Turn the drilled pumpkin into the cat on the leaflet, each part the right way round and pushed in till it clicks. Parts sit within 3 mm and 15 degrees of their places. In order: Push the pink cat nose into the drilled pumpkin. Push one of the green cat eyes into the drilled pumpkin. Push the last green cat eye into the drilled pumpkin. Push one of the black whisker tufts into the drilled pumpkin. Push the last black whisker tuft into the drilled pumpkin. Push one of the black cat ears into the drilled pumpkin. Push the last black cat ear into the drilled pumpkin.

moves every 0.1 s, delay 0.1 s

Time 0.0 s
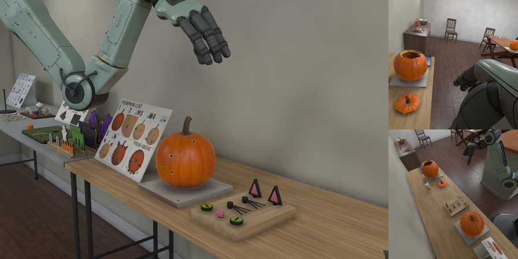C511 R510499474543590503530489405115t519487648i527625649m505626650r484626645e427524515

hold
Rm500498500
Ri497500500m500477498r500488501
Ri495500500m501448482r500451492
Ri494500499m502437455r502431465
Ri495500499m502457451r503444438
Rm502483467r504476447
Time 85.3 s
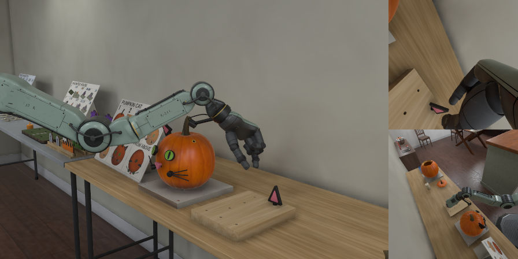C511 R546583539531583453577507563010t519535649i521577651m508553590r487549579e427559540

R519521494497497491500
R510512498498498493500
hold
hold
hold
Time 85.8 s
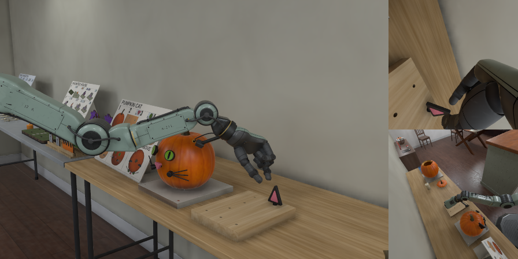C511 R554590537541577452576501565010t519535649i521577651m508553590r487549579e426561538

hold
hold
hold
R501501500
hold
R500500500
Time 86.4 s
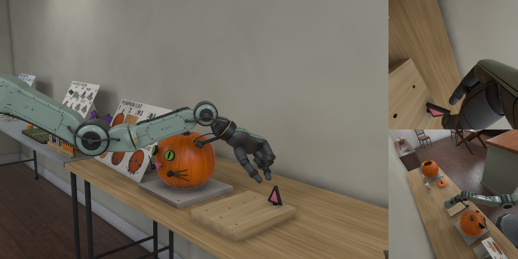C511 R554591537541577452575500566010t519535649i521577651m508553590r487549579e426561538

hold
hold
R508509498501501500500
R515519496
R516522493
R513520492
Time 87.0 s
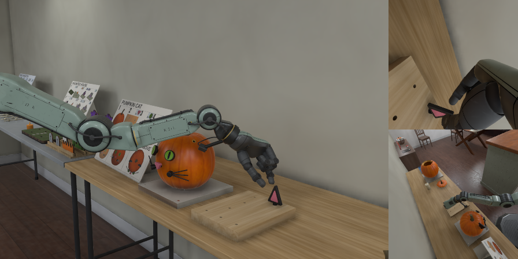C511 R557595536541578452576500565010t519535649i521577651m508553590r487549579e428557537

R509517493
R505513494
R503508496
hold
hold
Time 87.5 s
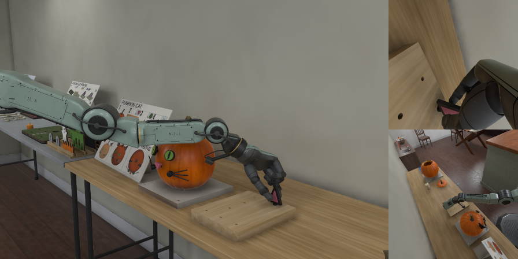C511 R562604533541578452576500565010t519535649i521577651m508553590r487549579e432549536

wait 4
R500499499
hold
hold
hold
Rt500504500i501495500
Rt500505500i501493500
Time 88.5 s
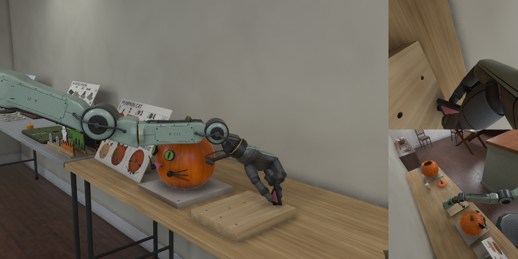C511 R562603532541578452576500565010t519535649i521577651m508553590r487549579e432549536

Rt500505500i501493500
Rt500505500i501493500
Rt500504500i501493500
Rt500505500i501493499
R500500500t500501500i500495499
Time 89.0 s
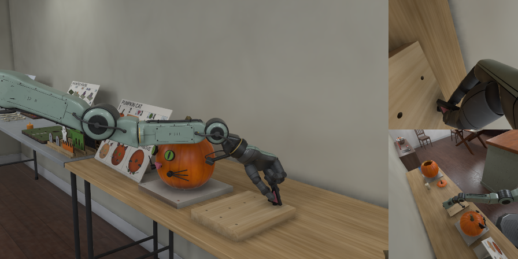C511 R562603533541578452576500565000t519542649i522568651m508553590r487549579e432549536

Rt501505498i501492497m500500499r500500499
Rt501510496i502487495m500499496r500500496
Rt502513495i503485494
R500497500t501513496m500500496r500500496
R500493500m500500496r500500497
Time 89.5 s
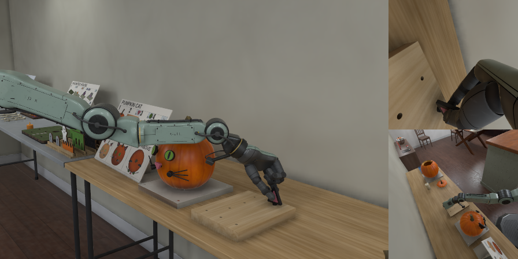C511 R562603533541578452576500565000t520543648i522565651m508552586r487549576e432549536

R500487500m500500496r500500497
R499481499m500500496r500501497
R496477501502500501500
R491477503505500503500m500500496r500501497
R484477506507500505500
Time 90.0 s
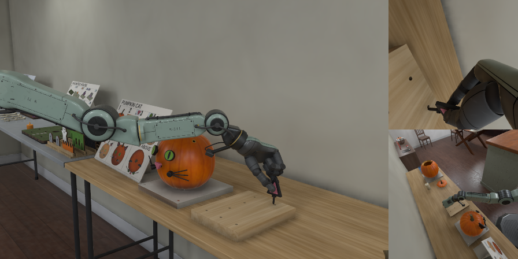C511 R561595533541579453576499565000t519544648i523565651m508552580r487550571e432550535

R477476510510499506500t503512496m500501497r500501497
R472476513512498506500
R468476515512498506500
R465475516512497506500
R464475516512497507500
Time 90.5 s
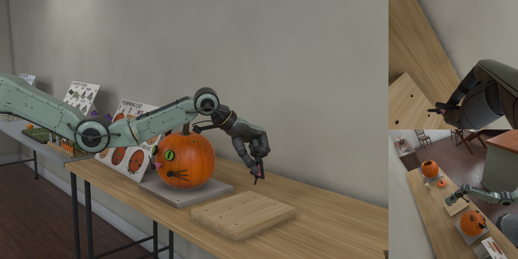C511 R548583539534589470574494567000t519544648i523565651m508553576r487551568e427559533

R463475515512498507500
R462476514511498506500
R462476514511498506500
R462477514511499506500
R462477514511499506500
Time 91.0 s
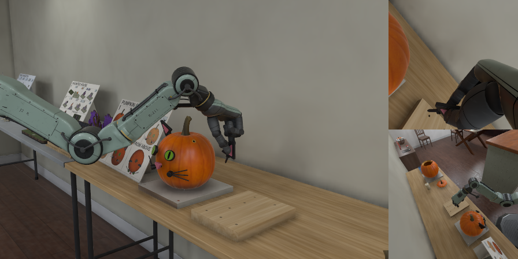C511 R527569548526596491572487568000t519544648i523565651m508553576r487551568e423566531

R462478513512500506500
R464479512512501505500
R471484510510501505500t504512497m500501499r500501500
R480489508507501504500
R490494504504500503500
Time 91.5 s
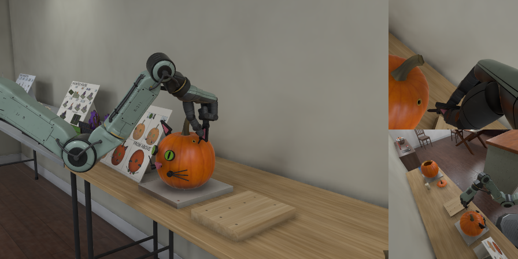C511 R507558555519598510574479564000t519544648i523565651m508554576r487551567e419571529

hold
hold
hold
R500501501501503501500
R500502502502507501500
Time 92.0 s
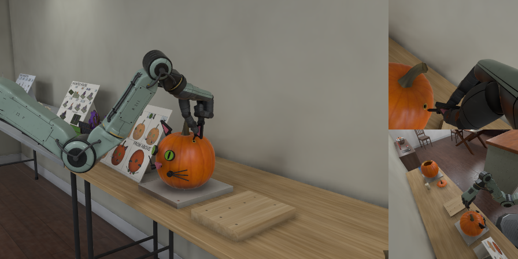C511 R504557556516598513574479563000t519544648i523565651m508554575r487552568e419571529

R500502503502509501500
R500502503501510501500
R500503503501508501500
R499504503
R499504503t504512496i501487496
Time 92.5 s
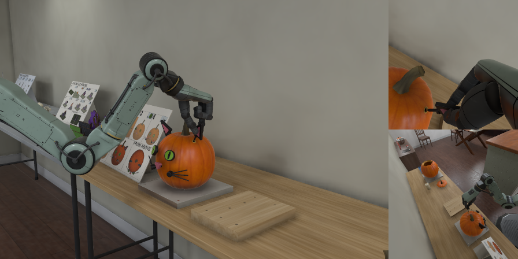C511 R504558557516598514584479551000t519544648i523565651m508554575r487552568e417574531

R499504503
R498505503
R498505504
R499504504
R499504503
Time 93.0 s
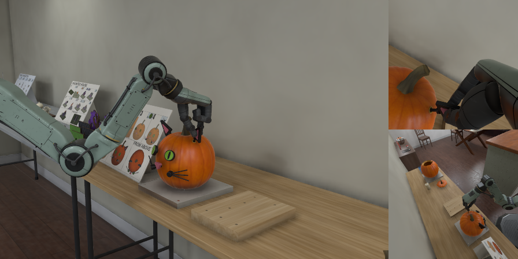C511 R503560559516598514584479550000t520544648i522565651m508554575r487552568e415576532

R498504503
R498504503
R498504503
R498504503
R499504504
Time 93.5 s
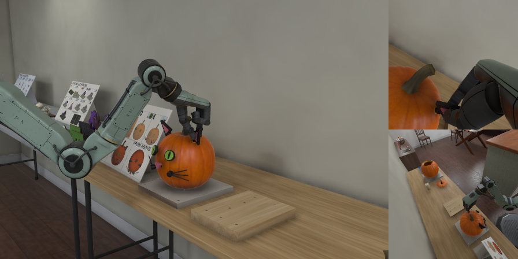C511 R503563561516598514584479550000t520544648i522565651m508554575r487552568e414578534

hold
R500500500
R501500499
hold
hold
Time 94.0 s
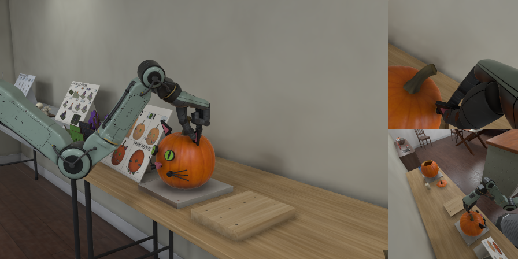C511 R502563561516598514584479550000t520544648i522565651m508554575r487552568e414578534

R500500500t503509498i502490497
Rt501502499i501497499
Rt500499500i500501500
R500500500
Rt500499500
Ri499501500
Rt500497500i499503500
Rt500493500i499509499m500500502r500498504
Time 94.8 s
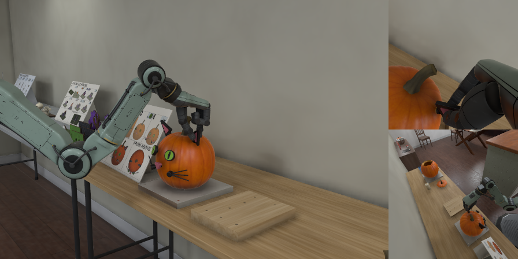C511 R502563561516598514584479550000t519541648i522568651m508554575r487552568e414578534

Rt500490500i499512499m500498509r500497507
Rt500489500i499512499m500499506r500497508
Rt500489500i499510499m500499508r500499507
Rt500489500i499510500m500500507
Rt500489500i499510500r500500503
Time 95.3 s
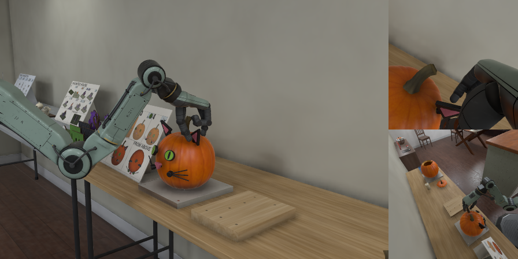C511 R502563561516598514584479550022t519526648i520583650m508552585r487548578e414578534

Rt500489500i499511500
Ri500507500
Rt500497500
Rt500501500
Rt500502500
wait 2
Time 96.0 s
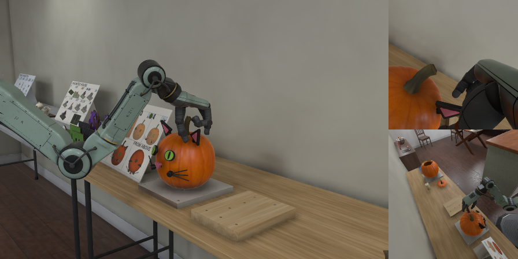C511 R502563561516598514584479550039t519516648i520595650m508553589r487548580e414578534

R500499500
R500498499
R500498499
R500497498
R500494497
R500488495
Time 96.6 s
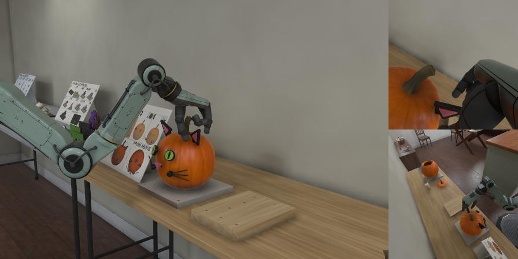C511 R502562560516598514584479550039t519516648i520595650m508553589r487548580e414578533

R500483492
R500480490500501499500
R499479488500502496500
R496475485500503492500
R494471481500504490500
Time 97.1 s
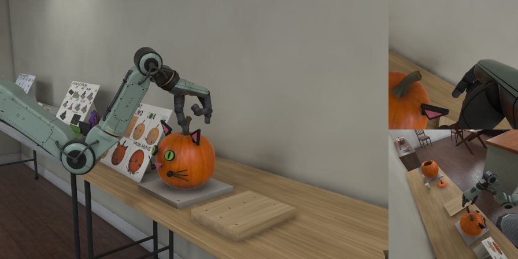C511 R502552555521597513584475549039t519516648i520595650m508553589r487548580e418574531

R492470478500503489500
R492473479500503489500
R494479483501503492500
R496485489501503495500
R498492494
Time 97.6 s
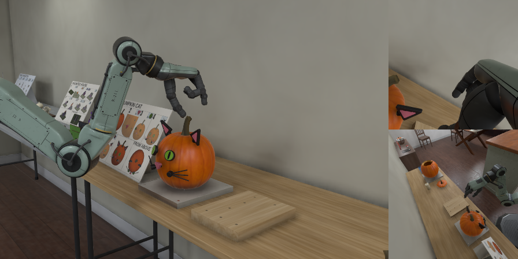C511 R500537545539591513581459543039t519516648i520595650m508553589r487548580e417574525

hold
hold
hold
hold
hold
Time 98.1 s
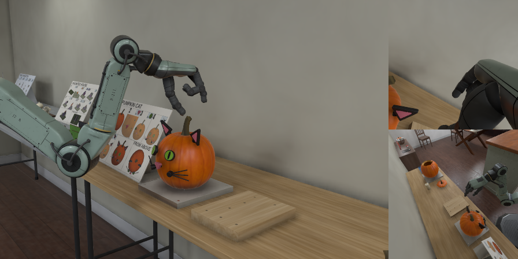C511 R499536544540591512581459542039t519516648i520595650m508553589r487548580e417574524

hold
hold
hold
hold
hold
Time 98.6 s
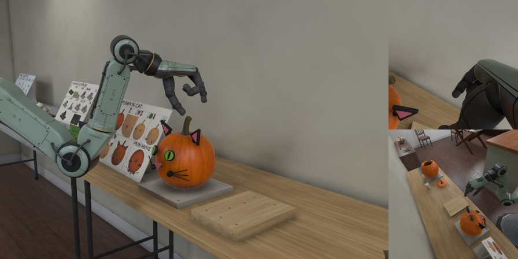C511 R499536544540591512581459542039t519516648i520595650m508553589r487548580e417574524

done
